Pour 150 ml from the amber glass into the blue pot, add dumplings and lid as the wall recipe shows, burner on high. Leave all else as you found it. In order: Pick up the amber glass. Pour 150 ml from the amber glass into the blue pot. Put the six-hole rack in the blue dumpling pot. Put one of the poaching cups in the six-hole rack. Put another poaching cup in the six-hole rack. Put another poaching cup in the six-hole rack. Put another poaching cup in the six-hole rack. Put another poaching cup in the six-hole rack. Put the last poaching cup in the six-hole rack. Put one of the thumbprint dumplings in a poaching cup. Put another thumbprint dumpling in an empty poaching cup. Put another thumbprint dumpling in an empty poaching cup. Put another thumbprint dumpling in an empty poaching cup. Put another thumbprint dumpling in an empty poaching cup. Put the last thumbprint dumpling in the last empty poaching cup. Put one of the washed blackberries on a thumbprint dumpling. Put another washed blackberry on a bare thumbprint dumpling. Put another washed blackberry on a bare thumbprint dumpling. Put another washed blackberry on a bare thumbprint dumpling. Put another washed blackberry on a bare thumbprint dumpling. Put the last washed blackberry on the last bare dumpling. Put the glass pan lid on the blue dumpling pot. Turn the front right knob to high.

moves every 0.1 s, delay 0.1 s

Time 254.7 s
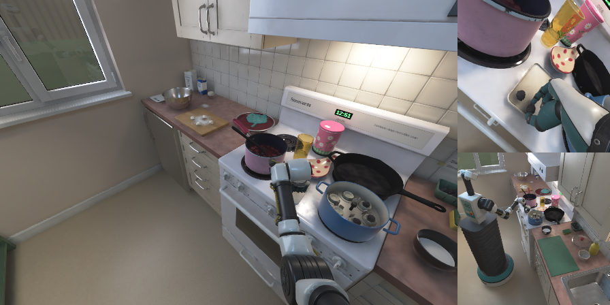C538 R566656373490598486559518579010t515529624i515565625m506544569r490541561l478541555e542618283 E502538

R499462499t500503500i500497500
R499449499t500503499
R502442499500501499500t500504499i500496499
R507442498500504499500i500495499
R520454495500511498500
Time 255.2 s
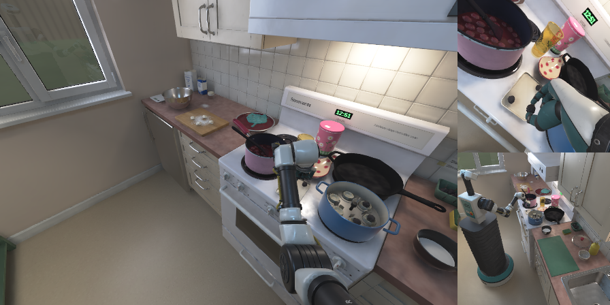C538 R567634373490599486560517578009t515530624i515565625m506543568r490541561l478541555e542614287 E502538

R537473491501519497500
R549488488502525496500
R552495488503527495500
R552497488503528495500
R550498489502528495500
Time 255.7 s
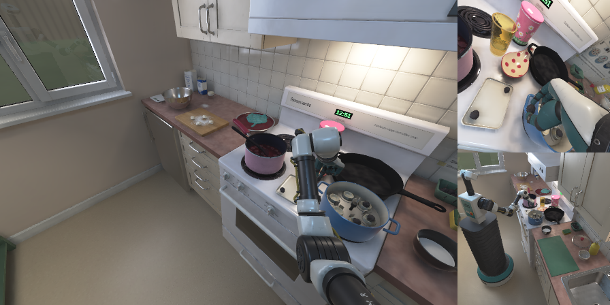C538 R589624369492599493586510550009t515530624i515564625m506543568r490541561l478541555e552611291 E502538

R549498489502527495500
R550498489502527494500
R546498489502525495500
R538497491502520496500
R524498493501513497500
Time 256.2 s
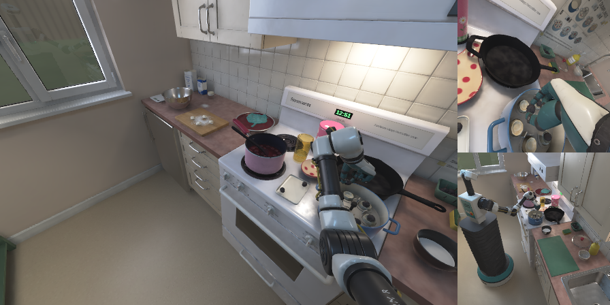C538 R615624364498600499600502505009t515530624i515564625m506543568r490541561l478541555e564606292 E502538

R510498496501506498500
hold
R498498499
hold
R499500499
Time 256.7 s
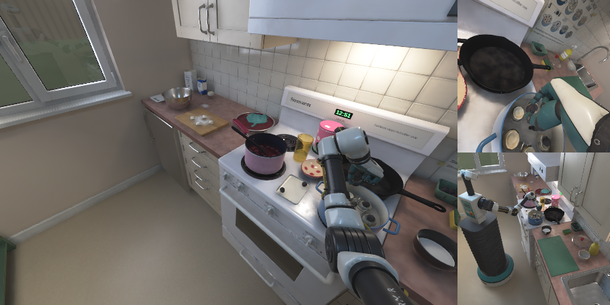C538 R619624363500600500600500497009t515530624i515564625m506543568r490541561l478541555e567604292 E502538

R500510499
R501522498499500500500
R500527498
R499524498
R499520499
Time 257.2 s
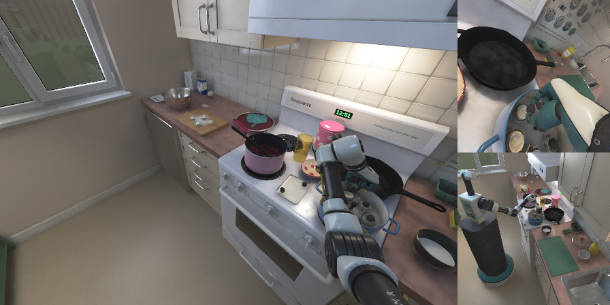C538 R620633362500600499600500497009t515530624i515564625m506543568r490541561l478541555e567606291 E502538

R499516499i501497499
R499508499t500501500i500499500
Rt500499500i500501500
R499498499t500497500i500503500
Rt500497500
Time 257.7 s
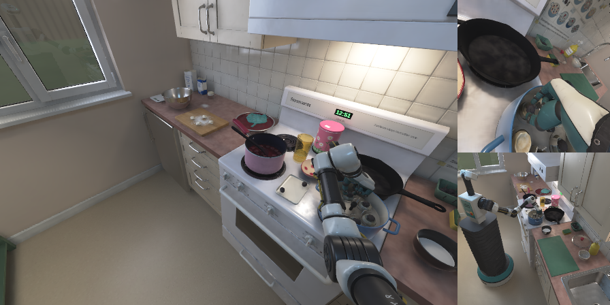C538 R620640362500600499600500497011t515529624i515565625m506543568r490541561l478541555e567608289 E502538

Ri500502500r500500501
Rm500500502r500500502l500500502
Rt500499500
Rm500500502r500500502
Rm500500502r500500502l500500502
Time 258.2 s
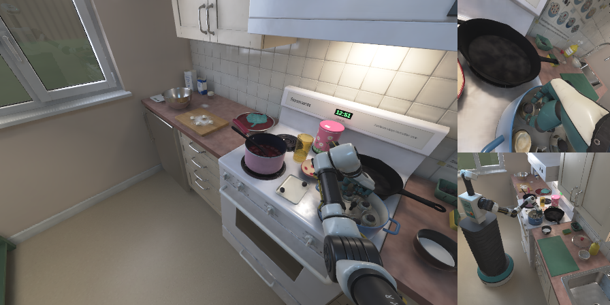C538 R620640362500600499600500497014t515526624i515568625m506543570r490541563l478540557e567608289 E502538

Rm500500502r500500502
Rm500500502r500500502
R498490499m500500502l501499501
R498476499m500500502
R493464501500496501500r500500501
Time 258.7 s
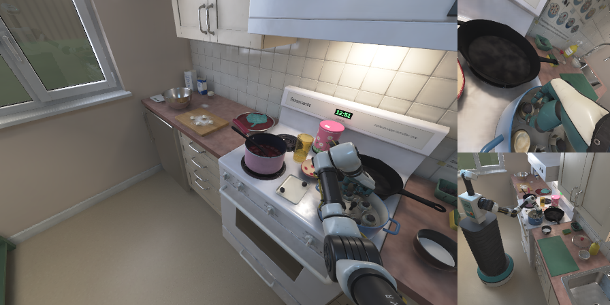C538 R620637362500600499600500497015t515526624i515568625m506543573r490541565l478540559e567608289 E502538

R482461504499489502500
R469469508499482502500t501497500i500503500
R459483511498476503500
R455495513498472503500
R454498514498471503500t500499500
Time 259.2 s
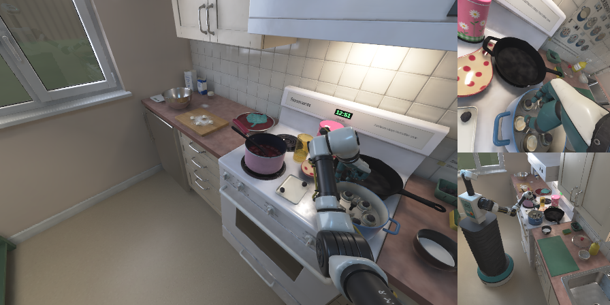C538 R606624367497600497597504526018t515524624i515570625m506543574r490541566l479539559e563607291 E502538

R455498513498471504500
R456498513498471504500
R456499513498471504500
R455498513498471504500
R454497513498471504500
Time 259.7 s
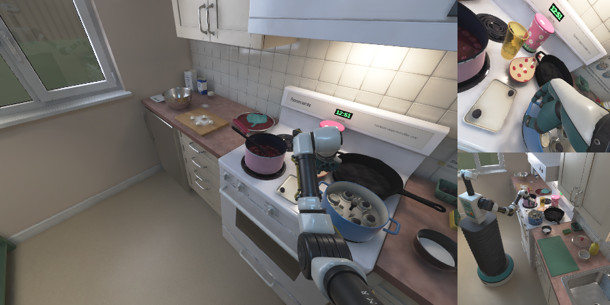C538 R584624374494599490570511570019t515523624i515571625m506543574r490541566l479539559e553609292 E502538

R453498513498471503500
R457498512498474503500
R465498510499479503500
R477498506499486502500
R489498502500493501500
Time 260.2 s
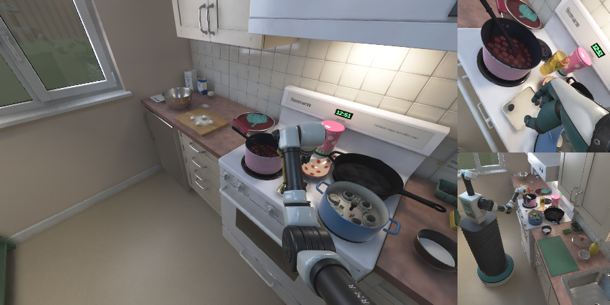C538 R563624380495599484532517593019t515523624i515571625m506543574r490541566l479539559e544606294 E502538

hold
hold
hold
R498513500
R497528501
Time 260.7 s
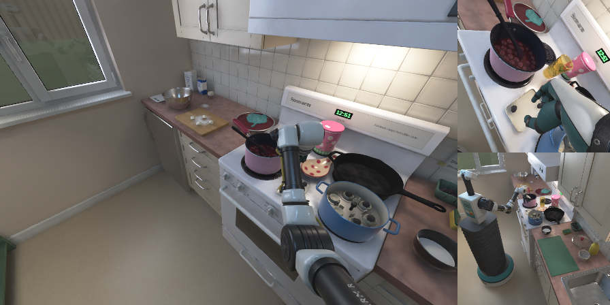C538 R562624381495599484528517594019t515523624i515571625m506543574r490541566l479539559e543606295 E502538

R496543501499500500500
R497549501
R498548500
R499541499
R499531499
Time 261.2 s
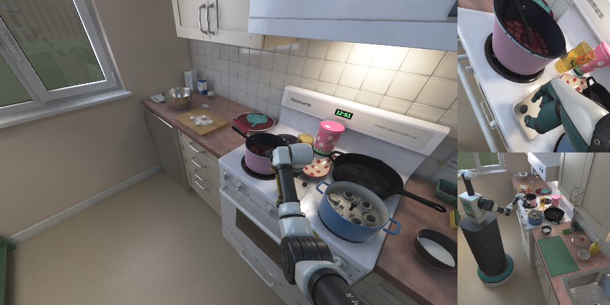C538 R561645381495598483528518594019t515523624i515571625m506543574r490541566l479539559e543611290 E502538

R499523499
R499511499
R499503499
hold
Rt500505500i500495500
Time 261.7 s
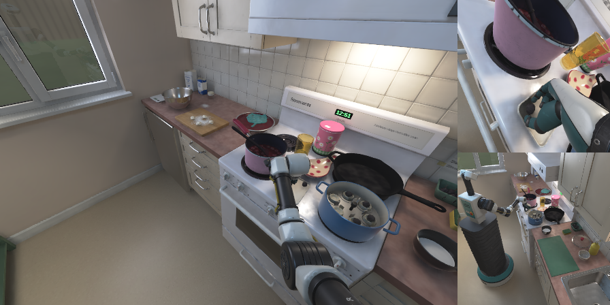C538 R561656382495598483528518594019t515523624i516570625m506543574r490541566l479539559e543613289 E502538

Rt500501500i500498500
Rt500504499i500496499m500500498r500500498l500500499
Rt500504499i500496499m500500497r500500497l500500497
Rm500500497r500500497
Rt500502500m500500497r500500497l500500498
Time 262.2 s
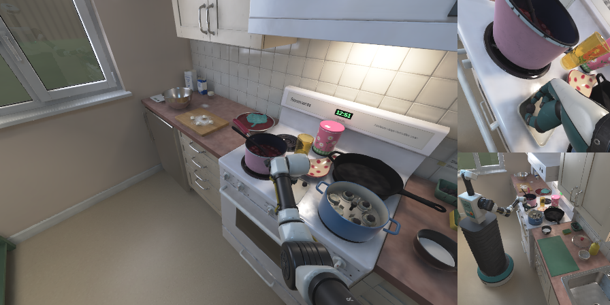C538 R561656381495598483528518594011t515528623i516565625m506543572r490540564l479540557e543613288 E502538

Rr500501498l500500498
Rr500501498
Rt500502500m500500499
Ri500499500
hold
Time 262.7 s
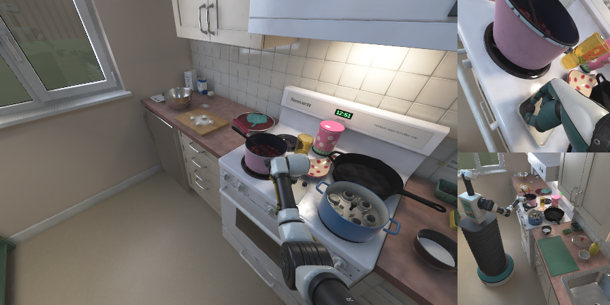C538 R561656381495598483528518594010t515529624i516565625m507543569r490541561l478540555e543613289 E502538

Ri500498500
Rt500502500
hold
R499491499t500503500i500497500
R499479499
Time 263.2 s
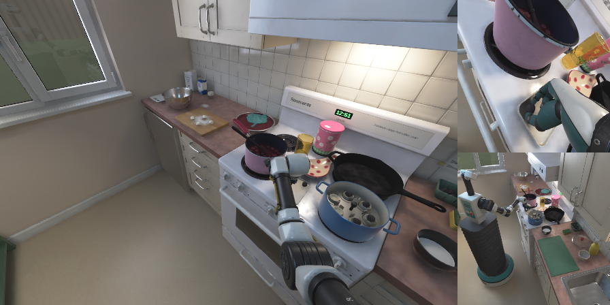C538 R561656381495598483528518594010t515529624i516564625m507543569r490541561l478540555e543613289 E502538

R499463499i500496499
R499451499t500504499
R500444498
R503444495500499500500
R513454486501495500500
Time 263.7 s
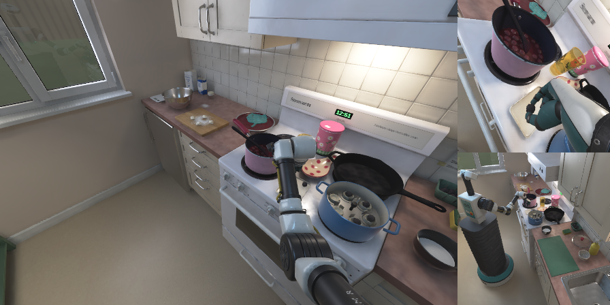C538 R561635381495599484528517594009t515530624i515564625m507543568r490541561l478540555e543610292 E502538

R526471473503490500500i501496499
R536487464504486500500
R541494460505485500500
R541497459505484500500
R540499459505484500500
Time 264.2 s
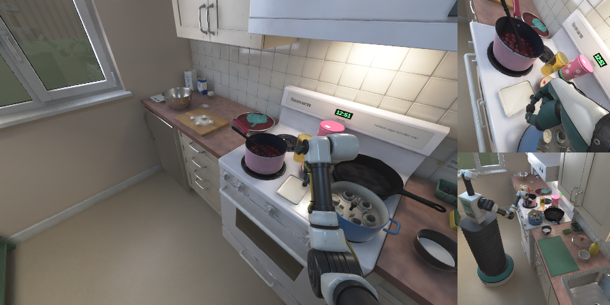C538 R577624366498599490509510599009t515530624i516563625m507543568r490541561l478540555e558615285 E502538

R539499461505485500500
R536499464505486500500
R533499466504487500500
R527499471503489501500
R520498478503491501500
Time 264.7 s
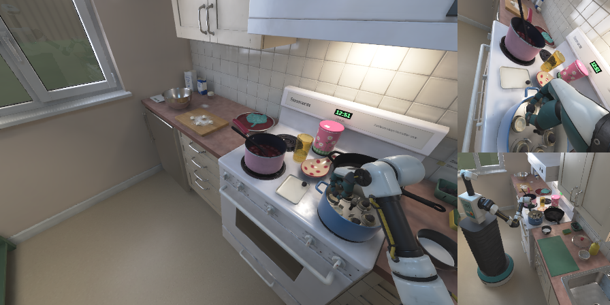C538 R596624348501600498483502599008t515530624i516563625m507543568r490541561l478540555e593615259 E502538

R510498488
Ri500497500
hold
hold
Rt500504499
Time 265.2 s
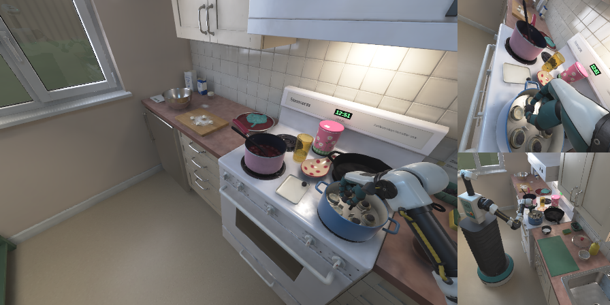C538 R600624344500600500478500597007t515531624i516563625m507543568r490541561l478540555e607605247 E502538

hold
hold
hold
R499499500
hold
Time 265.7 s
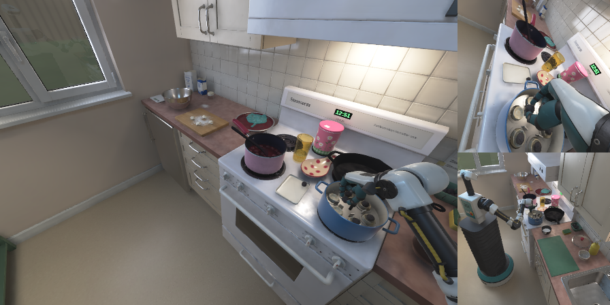C538 R600624344500600500478500597007t515531624i516563625m507543568r490541561l478540555e607605247 E502538

hold
R498511501
R497523503500499500500
R497528502
R498524501
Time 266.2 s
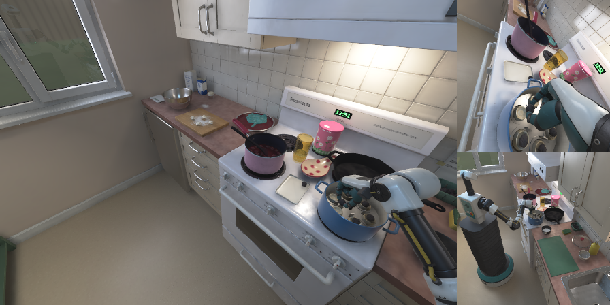C538 R600631345500600500477500597007t515531624i516563625m507543568r490541561l478540555e605608247 E502538

R499520500
R499517500t500502500
R499509500t500501500i500499500
Rt500499500i500501500
Rt500497500i500503500
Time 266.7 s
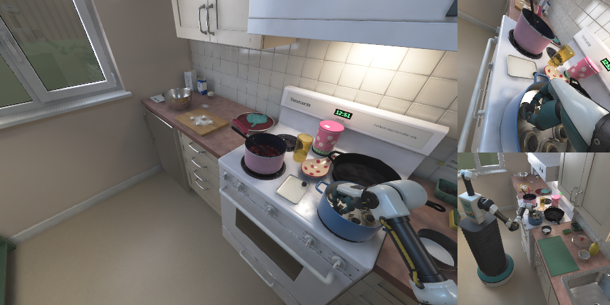C538 R600640345500600500477500597008t515531624i516563626m507543568r490541561l478540555e600613246 E502538

Rt500496500i500504500
Rt500497500i500504500m500500501r500500501l500500501
Rt500498500m500500502r500500502l500500502
Rm500500502r500499503l501499502
Rt500499500m500500502r500499503l501499502
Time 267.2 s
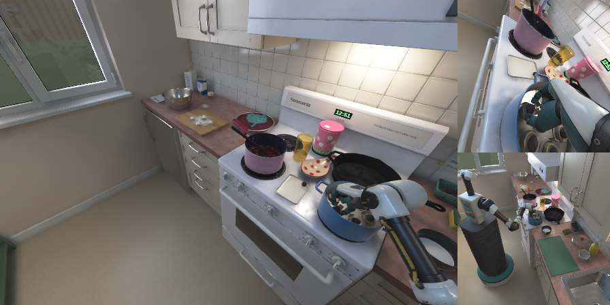C538 R600640345500600500477500597014t515527624i516568626m507543569r490541562l478540556e600613246 E502538

Ri499500500m500500502r500499503l500500502
Rm500500502l500500502
Rm500500502
Rm500500502
hold
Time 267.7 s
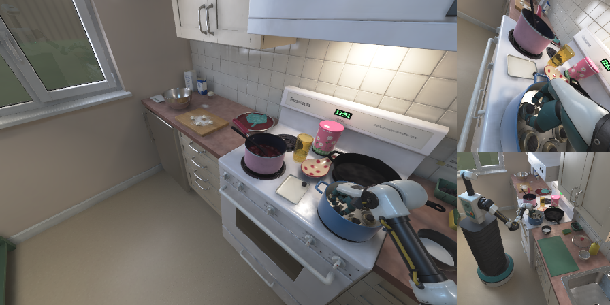C538 R600640345500600500477500597015t515526624i515569626m507543573r490540566l479539559e600613246 E502538

hold
hold
hold
hold
R498485500
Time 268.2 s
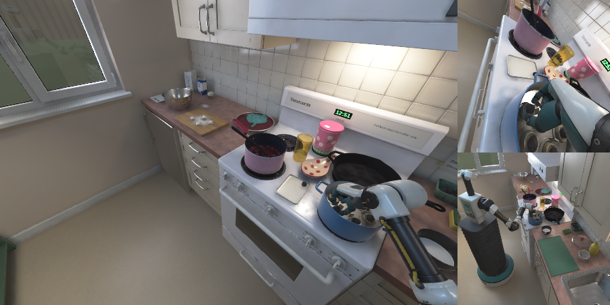C538 R600640345500600500477500597015t515526624i515569626m507543574r490540566l479539559e600613246 E502538

R497471502500501500500
R495461510501505498500
R493463521502509496500t500497501i500502500
R489475533503514494500
R487490540503518493500t500497500
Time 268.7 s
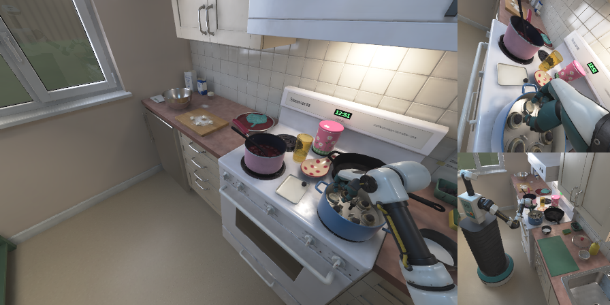C538 R598626350503600502483499599016t515525624i515569626m507543574r490540566l479539559e597613254 E502538

R484499545503521492500
R483500549504523490500
R482500551505524489500
R482499552505524489500
R483499548504522489500
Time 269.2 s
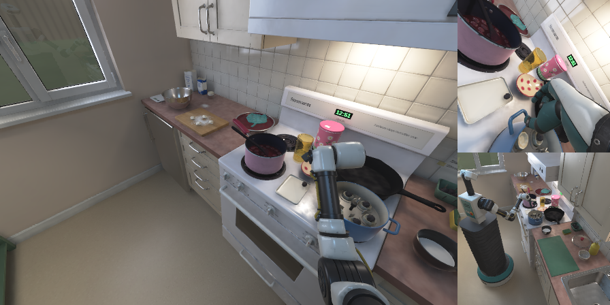C538 R593624373517598504520492598019t515522624i515570626m507543574r490540566l479539559e563617281 E502538

R486499540504518491500
R490499527503512493500
R495499512502506496500
hold
hold
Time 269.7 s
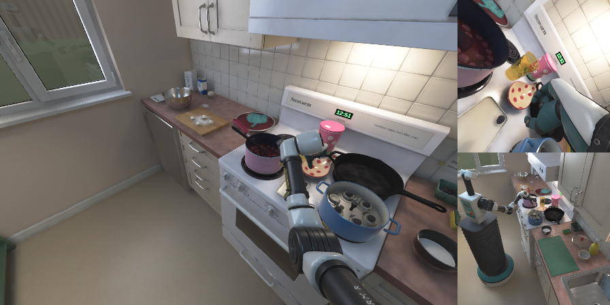C539 R588624391530595502544484588020t515522624i515570626m507543574r490540566l479539559e548607294 E502538

hold
R499512498
R499528497
R500543496
R501548496501499500500
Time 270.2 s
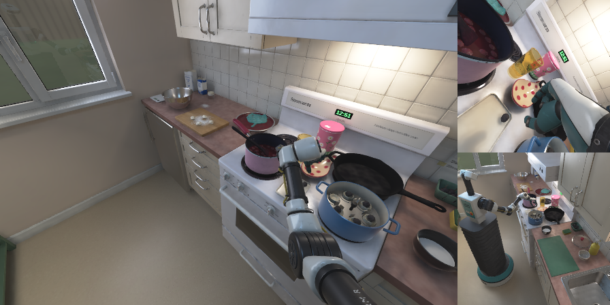C538 R588632390531595503545483588020t515522624i515570626m507543574r490540566l479539559e548609292 E502538

R501547496
R500541498
R499531499
R499522499
R499511499
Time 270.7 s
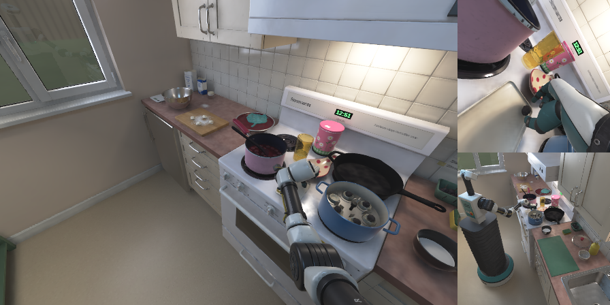C538 R588654390530595504544483588020t515522624i515570626m507543574r490540566l479539559e548614288 E502538

hold
hold
Rt501506500i500494500
Rt501511500
R499499499i500494500
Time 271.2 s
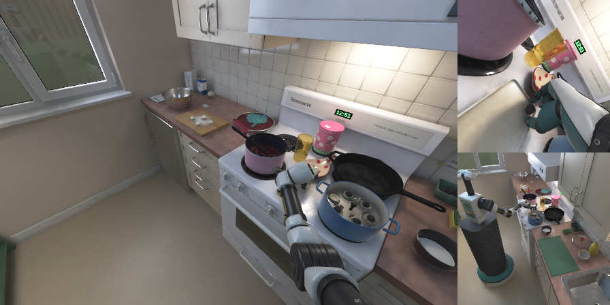C538 R588656390530595504544483588015t514525624i515568626m507543574r490540566l479539559e548614288 E502538

Rt500504500i500494500
Rt501500499i501494498
Rt500501499i501493498m500500498r500501498l500501498
Rt501503499i501495498m500500497r500500497
Ri500497499m500500497r500500497l501500497
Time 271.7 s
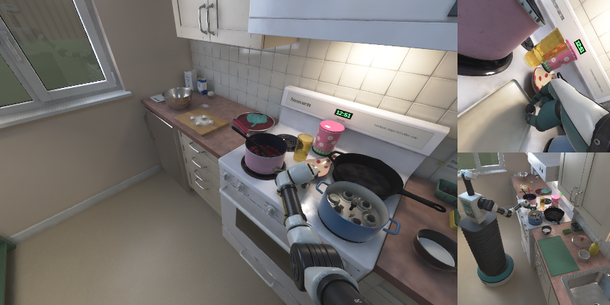C538 R588656390530595504544483588010t515528624i515563625m507543573r490540565l478539558e548614288 E502538

Rm500500497r500500497l501501498
hold
hold
R499484499
R499469499
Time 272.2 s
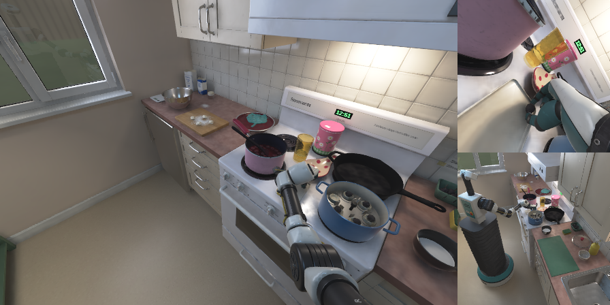C538 R588656390530595503544483588010t515529624i515564625m507543569r490540561l479540556e548614288 E502538

R498452500
R498445498500501500500
R502441494499503500500
R506446486498507501500
R515463472496514503500
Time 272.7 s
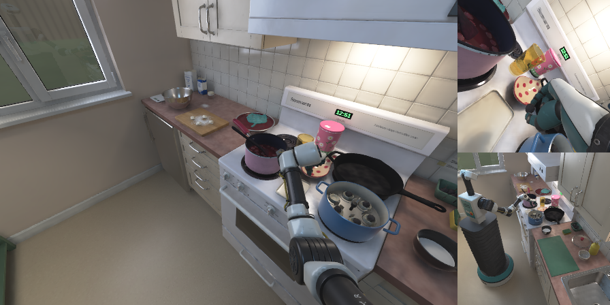C538 R589631388530595502546483587010t515529624i515564625m507543569r490540561l479540556e548611290 E502538

R523481459494521504500
R527493451493526505500
R528497450494526505500
R523499458494522505500
R517499468495517504500
